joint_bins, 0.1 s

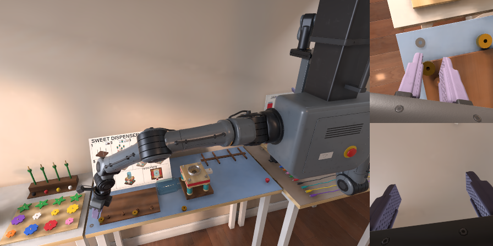R joints -10 6 1 138 -2 -20 -23, 513 -245 412, 95 6 30, 10 87 -49, 94. L joints 63 99 -107 67 -36 5 -42, 201 861 64, 12 33 -94, 94 -33 0, 26. Torso joints 446. Base. Camera -555 608 845, 88 -19 -44, -22 -98 -2

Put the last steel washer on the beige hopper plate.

128 128 128 128 128 128 128 255 125 120 122 116 132 135 137 71 128 128 128 128
